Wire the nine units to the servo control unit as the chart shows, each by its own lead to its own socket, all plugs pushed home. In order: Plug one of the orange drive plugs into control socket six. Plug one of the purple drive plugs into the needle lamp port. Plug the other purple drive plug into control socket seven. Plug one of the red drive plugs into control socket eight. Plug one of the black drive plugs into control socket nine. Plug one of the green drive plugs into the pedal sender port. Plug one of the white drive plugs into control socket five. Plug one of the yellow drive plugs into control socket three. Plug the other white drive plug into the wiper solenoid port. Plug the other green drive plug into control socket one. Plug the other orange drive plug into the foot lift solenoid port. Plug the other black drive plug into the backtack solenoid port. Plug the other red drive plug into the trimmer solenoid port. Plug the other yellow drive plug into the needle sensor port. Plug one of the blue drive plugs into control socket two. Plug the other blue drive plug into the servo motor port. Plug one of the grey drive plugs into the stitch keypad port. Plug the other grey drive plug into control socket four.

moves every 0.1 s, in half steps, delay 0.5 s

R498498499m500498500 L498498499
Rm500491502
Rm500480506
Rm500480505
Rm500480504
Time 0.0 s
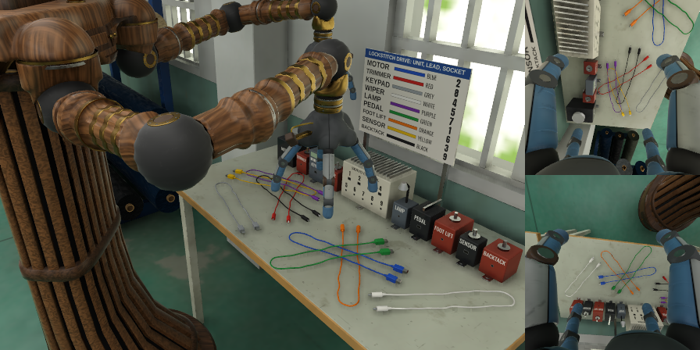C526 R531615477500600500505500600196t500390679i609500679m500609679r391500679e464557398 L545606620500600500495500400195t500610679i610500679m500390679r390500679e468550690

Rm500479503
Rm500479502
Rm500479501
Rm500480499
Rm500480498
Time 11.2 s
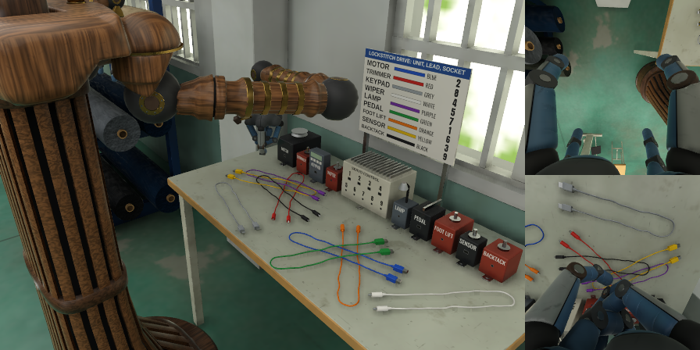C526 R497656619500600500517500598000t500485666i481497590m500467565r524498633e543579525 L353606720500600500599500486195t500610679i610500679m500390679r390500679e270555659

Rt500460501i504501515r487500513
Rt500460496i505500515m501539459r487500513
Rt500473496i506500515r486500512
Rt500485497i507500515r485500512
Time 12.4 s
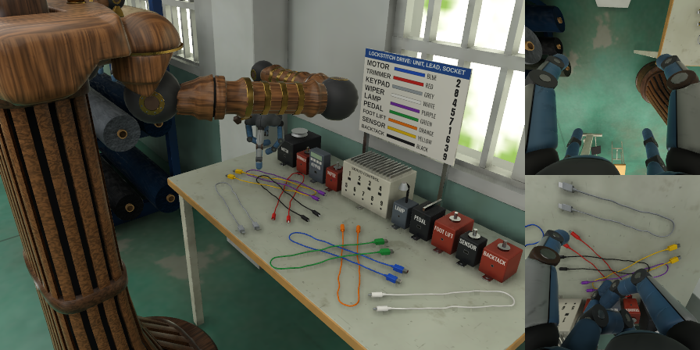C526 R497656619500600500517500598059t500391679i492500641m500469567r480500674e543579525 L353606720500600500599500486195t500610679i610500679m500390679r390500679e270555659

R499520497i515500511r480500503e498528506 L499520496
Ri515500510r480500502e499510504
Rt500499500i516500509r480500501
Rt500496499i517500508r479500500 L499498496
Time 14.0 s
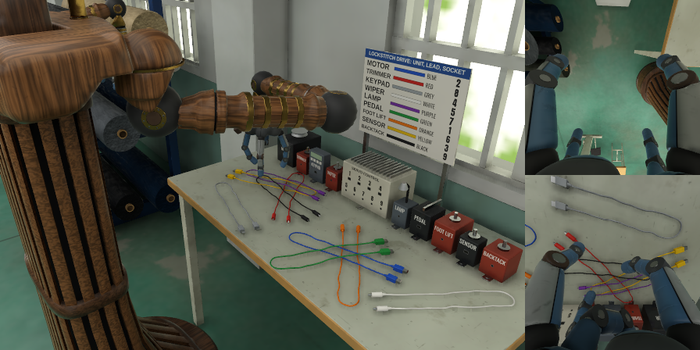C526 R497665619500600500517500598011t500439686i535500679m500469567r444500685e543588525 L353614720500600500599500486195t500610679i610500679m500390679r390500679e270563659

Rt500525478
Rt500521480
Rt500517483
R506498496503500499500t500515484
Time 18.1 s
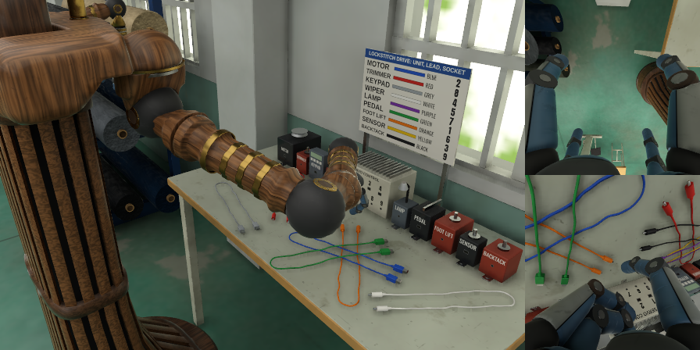C526 R558684555511590541523457588000t500533624i535500679m500469567r465500679e519601428 L353614720500600500599500486195t500610679i610500679m500390679r390500679e270564660

Rt500501497
hold
hold
Rt500502497
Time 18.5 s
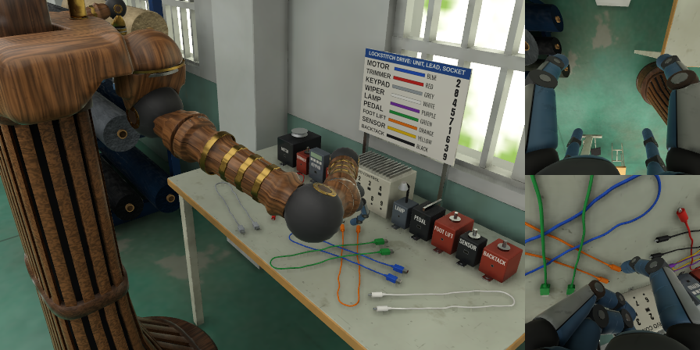C526 R558688555510591541523458588000t500533624i535500679m500469567r465500679e519604429 L353614720500600500599500486195t500610679i610500679m500390679r390500679e270564660

Rt500502498
R501500498t500502497
Rt500501497
Rt500501498
Rt500501498
Rt500501497
R500500500t500501498
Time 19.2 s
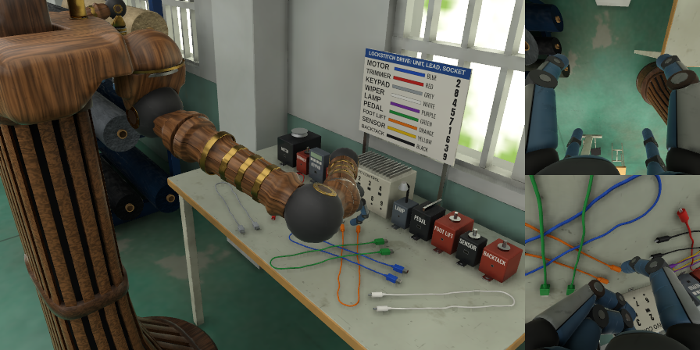C526 R558688555510591540523458588000t500533624i535500679m500469567r465500679e519604429 L353614720500600500599500486195t500610679i610500679m500390679r390500679e270564660

R503508505500494500500
R508520509500486500500
R509536511500482500500
R509546511500484500500t500501498
R506538506500490500500
R503522499t500501499
R499510497
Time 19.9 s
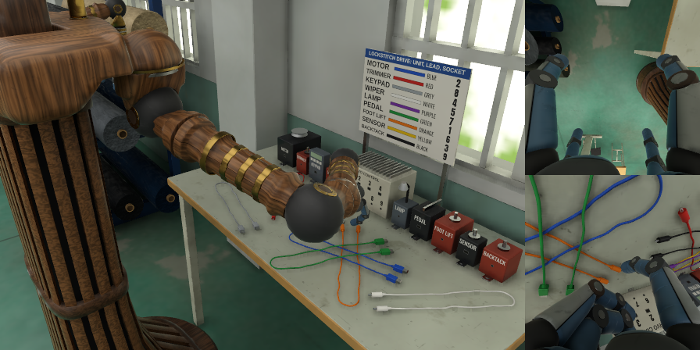C526 R559691556508591541519458589000t500533625i535500679m500470567r465500679e520604431 L353614720500600500599500486195t500610679i610500679m500390679r390500679e270564660

hold
Rt500501498
hold
hold
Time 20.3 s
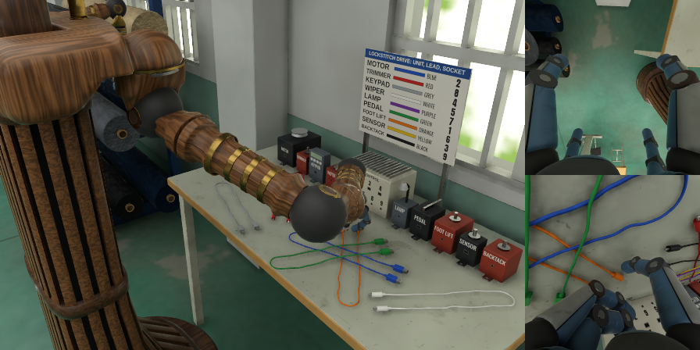C526 R560699558504591541511459590000t500532625i535500679m500469567r465500679e522608434 L354614720500600500599500486195t500610679i610500679m500390679r390500679e270564660

Ri499500500r501500500
Ri498500499r502500499
hold
Ri498500499r502500499
Ri498500499r502500499
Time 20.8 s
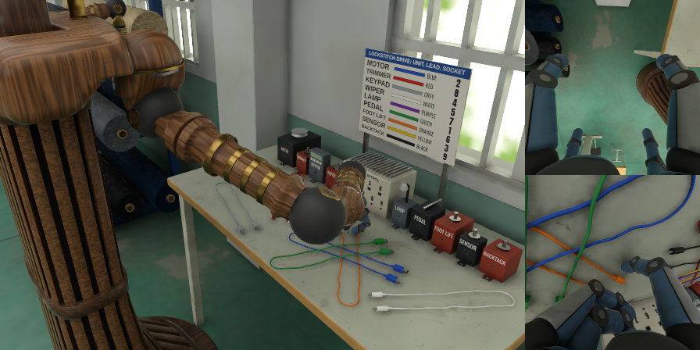C526 R560699558505591541511459590000t500532625i535500679m500470567r465500679e522608434 L353614720500600500599500486195t500610679i610500679m500390679r390500679e270564660

Ri498500499
Ri498500499r502500499
Ri498500499r502500499
Ri498500499
Ri498500499r502500499
Ri498500499r502500499
Ri498500499
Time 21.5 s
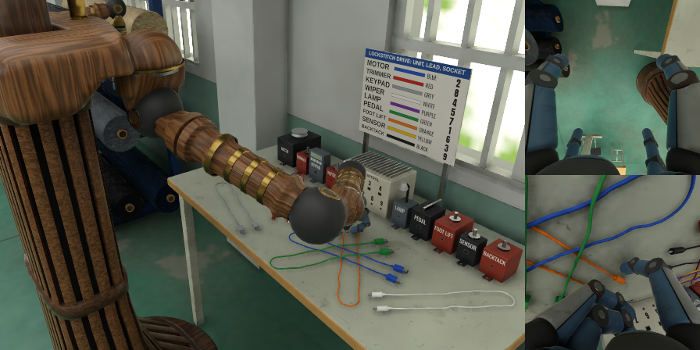C526 R560699558505591541511459590000t500532625i531500677m500470567r468500677e522608434 L353614720500600500599500486195t500610679i610500679m500390679r390500679e270564660

R498502499t500502497i483500491r517500491
R499518504501498498500
R501532509i484500491r517500491e507514517
R502524507i485500489r515500489
Ri485499489r515499489
R499504497i486498488r514498488
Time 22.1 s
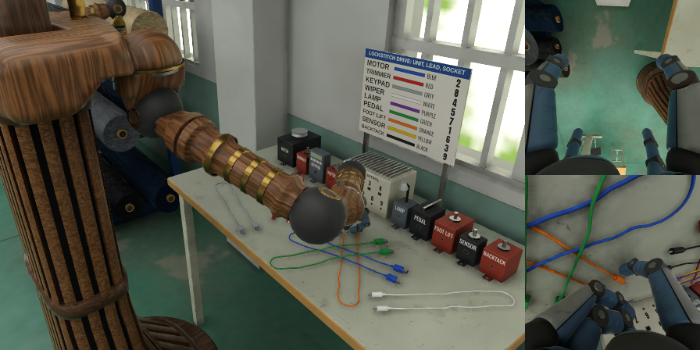C526 R560699558505591541511459590000t500532625i526500674m500470567r473500675e522609434 L353614720500600500599500486195t500610679i610500679m500390679r390500679e270564660

Rt500502496i486498488r514497488
R499498497t500502495
R499492497t500502496
R499480497t500502498
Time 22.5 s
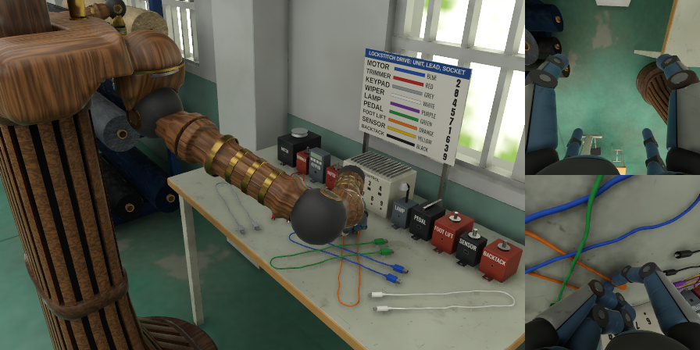C526 R561704560505591541510458590000t500532625i510501664m500470567r490501664e522610436 L353614720500600500599500486195t500610679i610500679m500390679r390500679e270564660

R499470497504500499500
R499464497511500499500
R499462496515500499500
R499472497513500498500
